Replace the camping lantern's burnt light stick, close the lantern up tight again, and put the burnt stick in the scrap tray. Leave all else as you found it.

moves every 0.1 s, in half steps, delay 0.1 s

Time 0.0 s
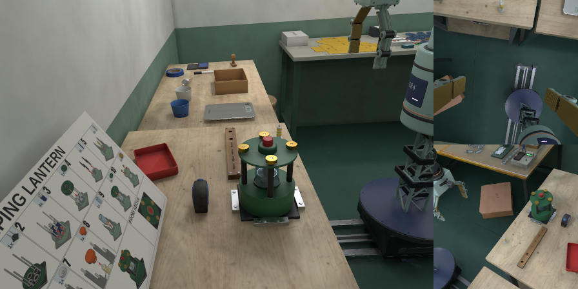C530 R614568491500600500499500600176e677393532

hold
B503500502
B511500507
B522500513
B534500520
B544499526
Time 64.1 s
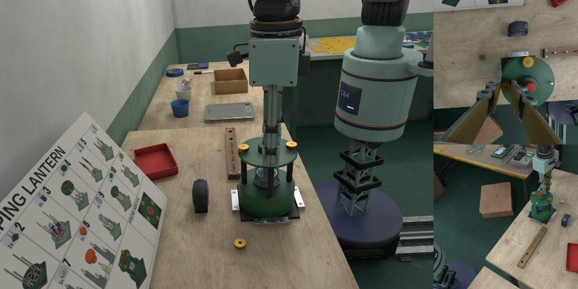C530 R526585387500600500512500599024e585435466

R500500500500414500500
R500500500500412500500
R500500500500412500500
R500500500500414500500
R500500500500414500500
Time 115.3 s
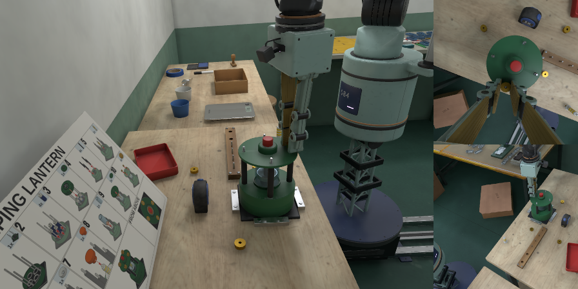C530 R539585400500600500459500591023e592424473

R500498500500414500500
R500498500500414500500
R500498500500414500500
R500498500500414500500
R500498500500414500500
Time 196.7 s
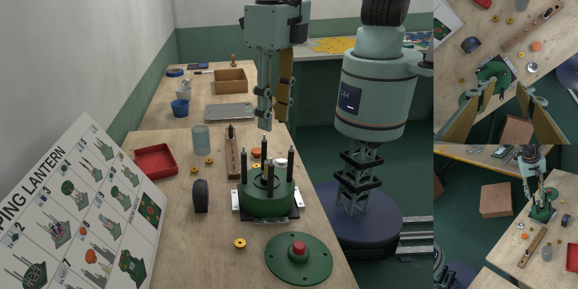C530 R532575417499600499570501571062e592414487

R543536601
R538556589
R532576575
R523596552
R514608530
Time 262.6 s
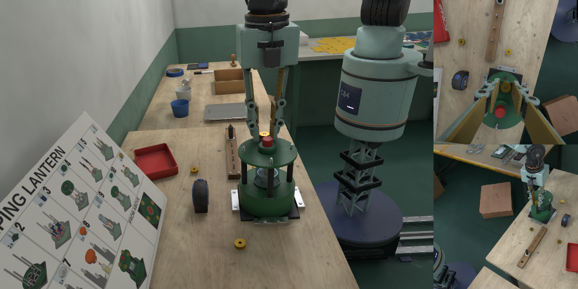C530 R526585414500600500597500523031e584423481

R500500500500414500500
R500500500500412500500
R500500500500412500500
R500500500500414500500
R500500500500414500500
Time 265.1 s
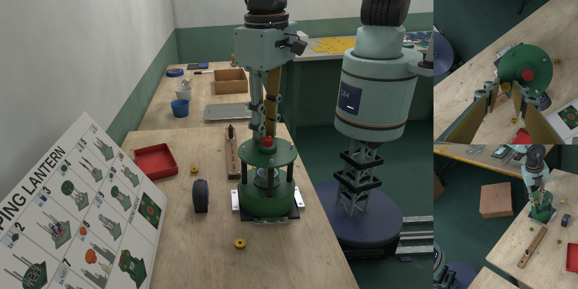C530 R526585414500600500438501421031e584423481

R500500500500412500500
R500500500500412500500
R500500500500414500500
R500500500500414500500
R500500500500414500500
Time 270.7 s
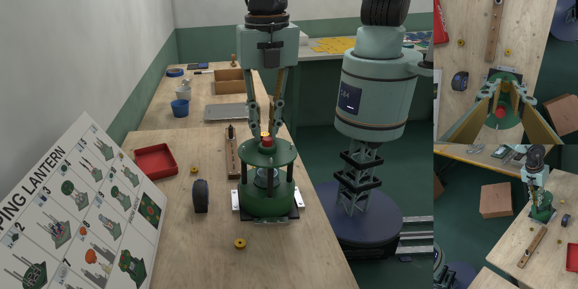C530 R526586414500600500600500495023e584423481

R500500500500532500500
hold
R500500500500502500500
hold
hold
R500500500500500500513
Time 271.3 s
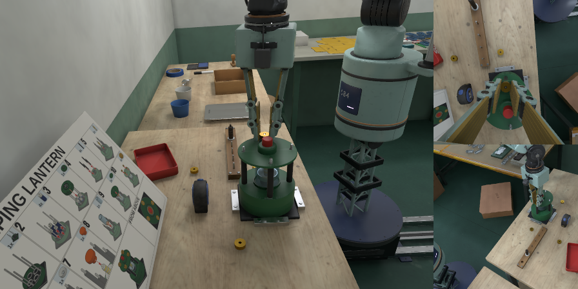C530 R526586414500600500597500474023e584423481

hold
hold
hold
hold
hold
R500492500
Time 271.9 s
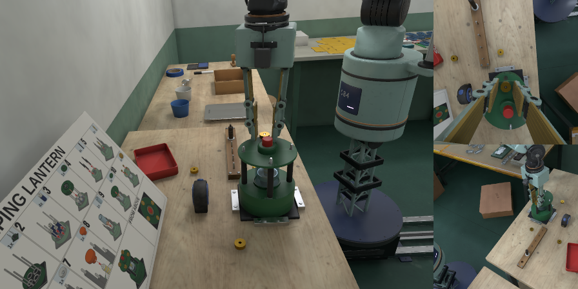C530 R526585414500600500597500475036e584423481

R500474500500498500500
R497454501500484500500
R492436503500460500500
R477438511500440500500
R452454523500430500500
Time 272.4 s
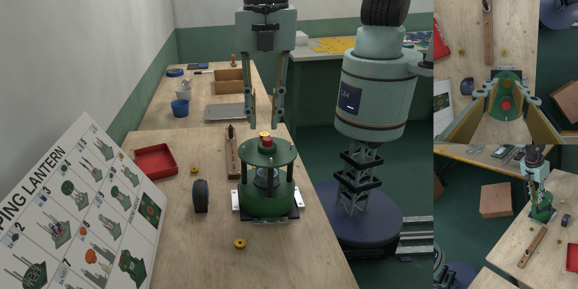C530 R524574415500600500600500499036e587418486

R432476532501426498500
R421494536501426498500
R421504536500426500500
R422510539501426503500
R423514537501426503500
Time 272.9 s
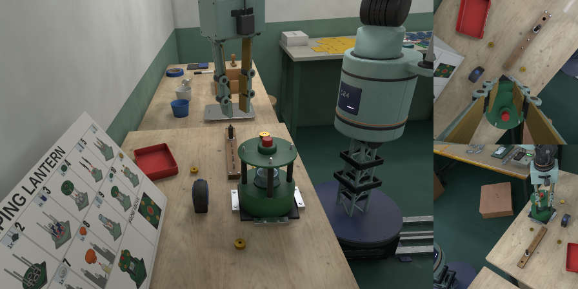C530 R507571423501600499583499555036e579420490

R424518535501426503500
R425526533501426503500
R429538533501424503500
R432548532499424502500
R441560528499424502500
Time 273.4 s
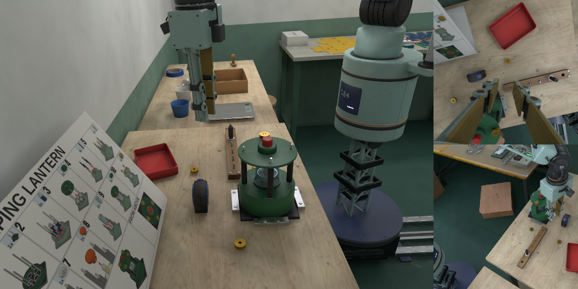C530 R486579432501600500524500597036e563430493

R450570524499422502500
R465580516500422504500
R476584512500422504500
R488588505500422504500
R496590500498424504500
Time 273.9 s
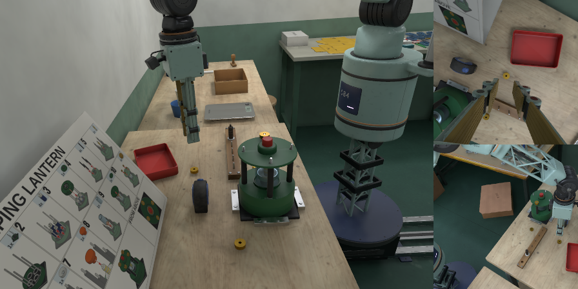C530 R477599437501600500456500590036e552442491

R501588498499426502500
R502578501499432502500
R502560501499448502500
R500540500499466502500
R501518498499484502500
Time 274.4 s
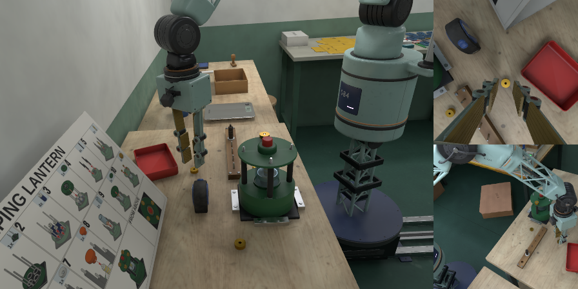C530 R477617437501600500417500555036e547452487

R501506498
R500498500499500502500
hold
R500502500
R502504501500496500500
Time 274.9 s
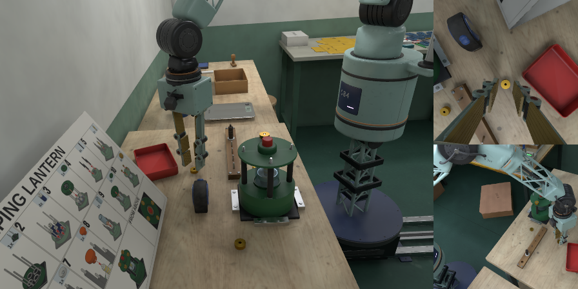C530 R477618437500600500415500553036e547452487

R500506500500490500500
R500512500500482500500
R500514500500480500500
R500514500500482500500
R498514499500488500500
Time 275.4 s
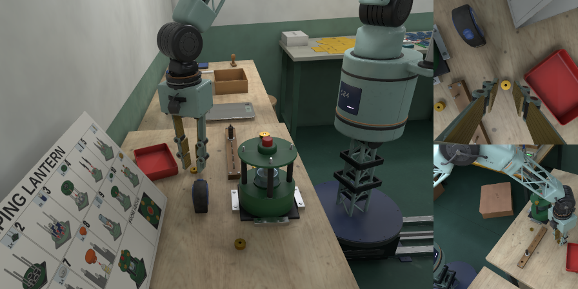C530 R477621437500600500409500541036e546454486

R500516500500494500500
R500518500
hold
R500504500
R500500500500500500486
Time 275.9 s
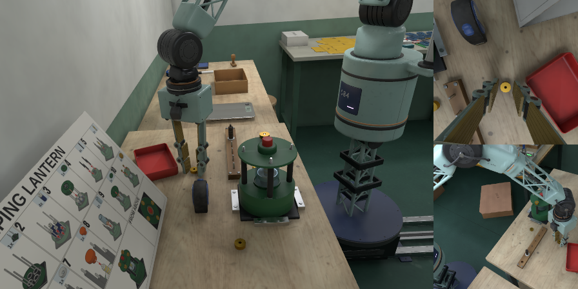C530 R477623437500600500408500539036e545456485

hold
hold
hold
R500500500500500500497
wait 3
R500482500500496500500
R500462500500488500500
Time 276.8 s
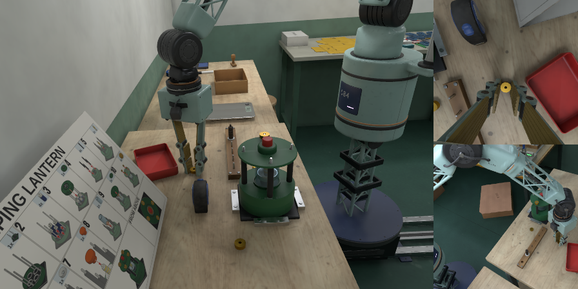C530 R477624437500600500408500539023e545455485

R500432500499466502500
R500414500500446500500
R502398501500432500500
R501394498501428498500
R508396493501426498500
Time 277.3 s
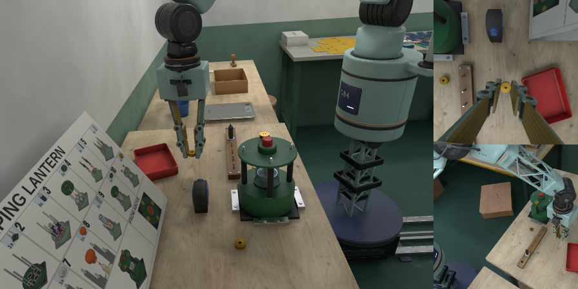C530 R477606437499600499400499505023e551445489

R514398485501426498500
R530406473503428499500
R541414460503428499500
R554430447501426498500
R563444438501426498500
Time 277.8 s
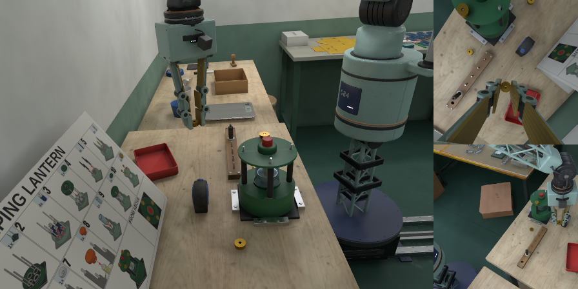C530 R483581431499600500418499443023e562432492

R569462434501428498500
R573472427501426498500
R575482428501426498500
R576488426499426497500
R578494427499428497500
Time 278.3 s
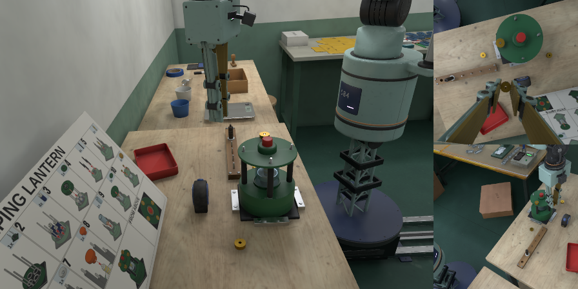C530 R503571413499600501477501403023e577427483

R575498428498428499500
R576502426498428499500
R575504428499428497500
R566516437499432497500
R553532449498438499500
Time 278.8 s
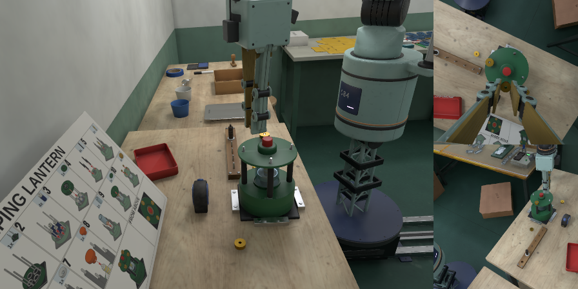C530 R522571394500600501541501409023e586428473

R532540469498452499500
R514536487498468499500
R503522499497484496500
R499510502
hold
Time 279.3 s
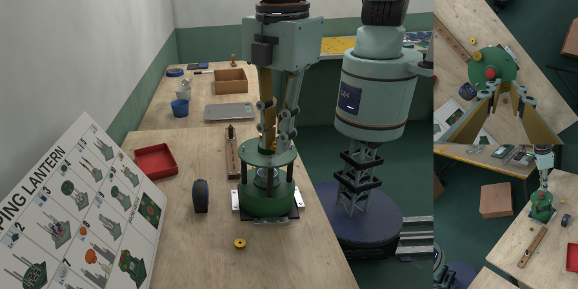C530 R528579388500600501568500427023e587431469

hold
hold
R496502498
R496506495
R492508494
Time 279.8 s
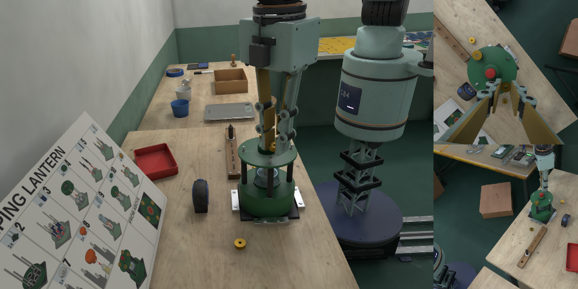C530 R527579388501600500568500426023e587431469

R492508494
R492506494
R494506495499500502500
R496508495
R498508499
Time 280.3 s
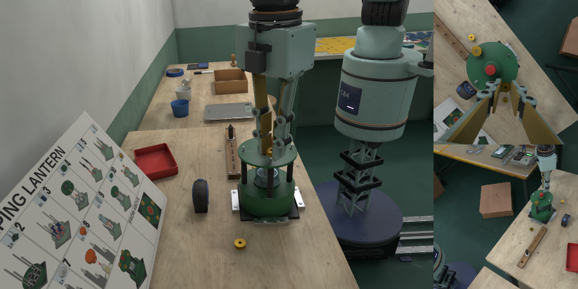C530 R526581387500600500568500426023e585433467

R500510500
R502510501
R500510500
R500512500
R500510500
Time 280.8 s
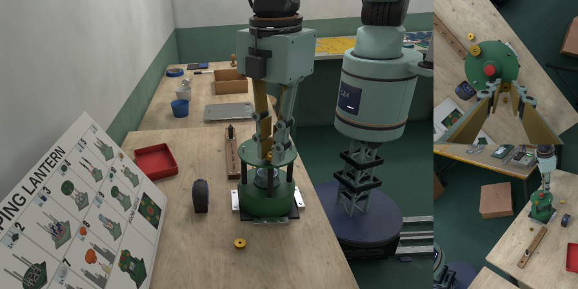C530 R526583387500600500568500426023e585434467

R500508500
R500504500
hold
R500500500
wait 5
R500500500500534500500
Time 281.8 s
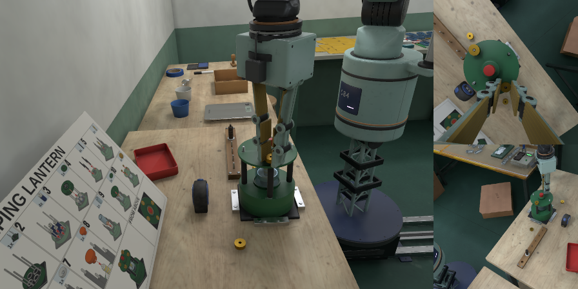C530 R526585387500600500568500426023e584435466

R500500500500570500500
R500500500500586500500
R500500500500586500500
R500500500500586500500
R500500500500586500500
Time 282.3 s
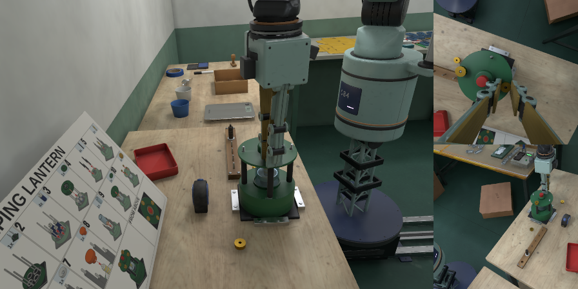C530 R526585387500600500505500400023e584435466

R500500500500586500500
R500500500500586500500
R500500500500586500500
R500500500500586500500
R500500500500586500500
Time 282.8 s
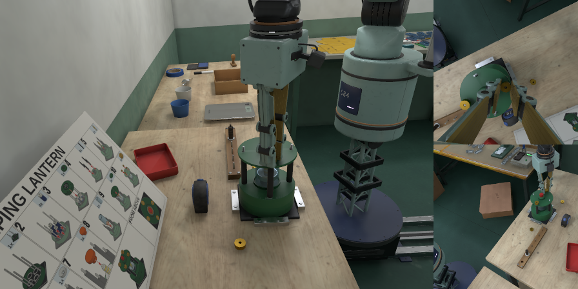C530 R526585387500600500434500425023e584435466

R500500500500586500500
R500500500500586500500
R500500500500586500500
R500500500500586500500
R500500500500586500500
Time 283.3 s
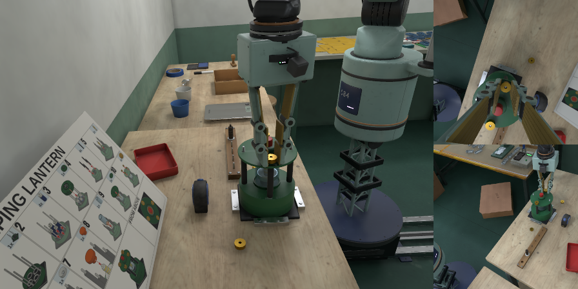C530 R526585387500600500400500493023e584435466

R500500500500586500500
R500500500500586500500
R500500500500586500500
R500500500500586500500
R500500500500586500500
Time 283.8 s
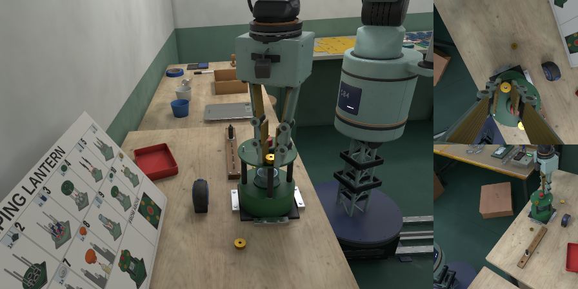C530 R526585387500600500424500565023e584436466

R500500500500586500500
R500500500500586500500
R500500500500586500500
R500500500500586500500
R500500500500586500500
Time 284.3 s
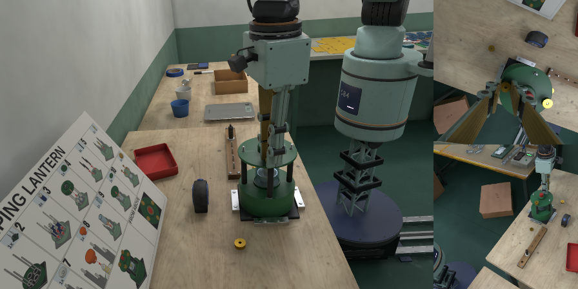C530 R526585387500600500491500600023e584436466

R500500500500586500500
R500500500500586500500
R500500500500586500500
R500500500500586500500
R500500500500586500500
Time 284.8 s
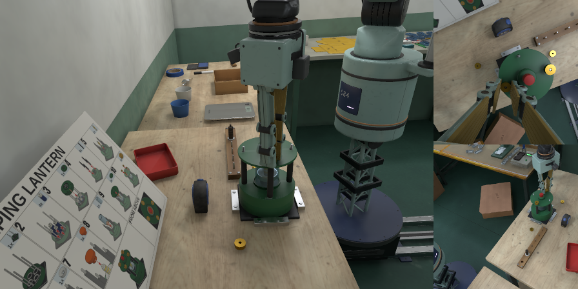C530 R526585387500600500563500578023e584435466

R500500500500580500507
R500500500500550500500
hold
hold
R500500500500492500500
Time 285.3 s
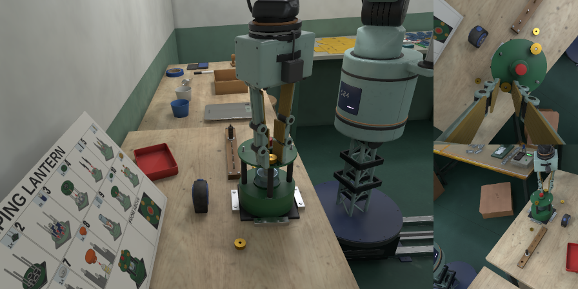C530 R526585387500600500587500549031e584435466

R500500500500462500500
R500500500500432500500
R500500500500416500500
R500500500500414500500
R500500500500414500500
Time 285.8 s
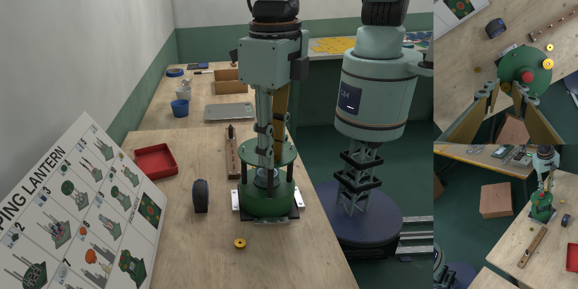C530 R526585387500600500548500588031e584435466

R500500500500416500500
R500500500500416500500
R500500500500416500500
R500500500500414500500
R500500500500414500500
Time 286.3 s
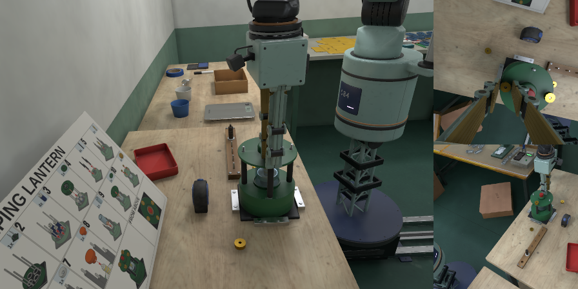C530 R526585387500600500474500597031e584435466

R500500500500416500500
R500500500500416500500
R500498500500416500500
R500498500500414500500
R500500500500414500500
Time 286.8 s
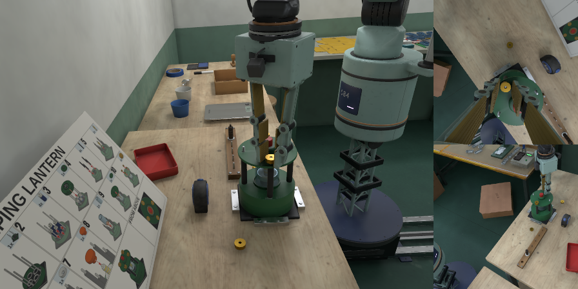C530 R526585387500600500415500552031e584435466

R500500500500416500500
R500500500500416500500
R500498500500416500500
R500500500500414500500
R500500500500414500500
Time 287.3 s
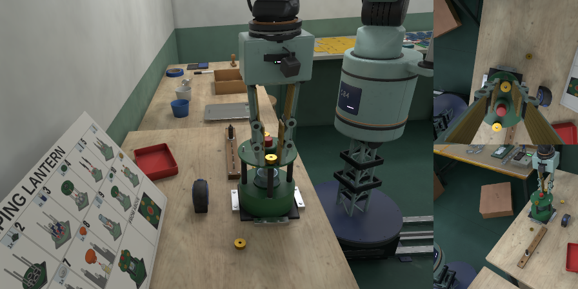C530 R526585387500600500402500478031e584435466

R500500500500416500500
R500500500500416500500
R500500500500416500500
R500500500500414500500
R500500500500414500500
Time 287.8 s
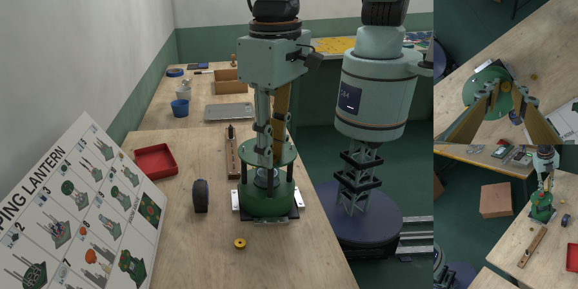C530 R526585387500600500445500417031e584435466

R500500500500414500500
R500500500500416500500
R500498500500416500500
R500500500500416500500
R500500500500414500500
